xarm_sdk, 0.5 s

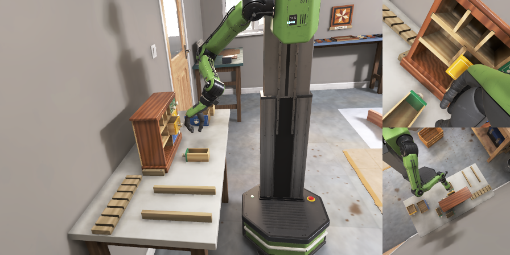R 241 -446 136, -3 -2 -100, 17 -99 1, 19, tips 15 30 125, 21 64 126, 4 64 125, -12 64 122. Base. Camera 1316 -198 663, -88 -22 -42, -19 98 -11
arm.set_servo_cartesian([241.5, -445.9, 135.7, 179.4, 1.8, 9.9])
arm.set_gripper_position(169)
arm.move_thumb(15.5, 29.6, 124.6)
arm.move_index(20.6, 63.8, 125.5)
arm.move_middle(4.1, 63.6, 125.1)
arm.move_ring(-12.4, 64.0, 122.0)
base.move(0.0, 0.0, 0.0)

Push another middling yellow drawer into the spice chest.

arm.set_servo_cartesian([242.6, -481.4, 134.1, 176.7, 1.9, 9.8])
arm.move_thumb(15.4, 29.8, 124.6)
arm.move_index(20.6, 64.6, 125.4)
arm.move_middle(4.1, 63.5, 125.2)
arm.move_ring(-12.4, 63.4, 121.9)
